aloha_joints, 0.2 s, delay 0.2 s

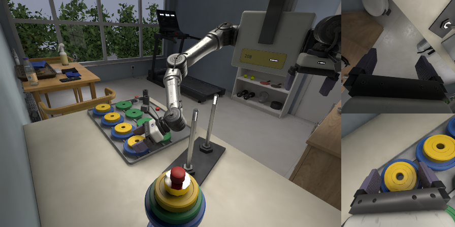R joints 67 17 -97 57 14 -75 -72, 723 -231 50, 65 -57 -50, -66 -75 0, 90. L joints 88 55 -76 131 97 -100 97, 383 217 307, 0 0 -100, 34 -94 0, 94. Torso joints 384. Base. Camera 1082 203 479, -70 -53 -48, -63 78 6
[1.529, 0.954, -1.325, 2.295, 1.692, -1.743, 1.695, 1.00, 1.161, 0.298, -1.691, 0.993, 0.249, -1.302, -1.248, 0.95, 0.384, 0.000, 0.000, 0.000]

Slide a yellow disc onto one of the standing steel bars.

[1.529, 0.955, -1.325, 2.296, 1.693, -1.744, 1.696, 1.00, 1.158, 0.300, -1.692, 0.998, 0.243, -1.303, -1.238, 0.38, 0.384, 0.000, 0.000, 0.000]
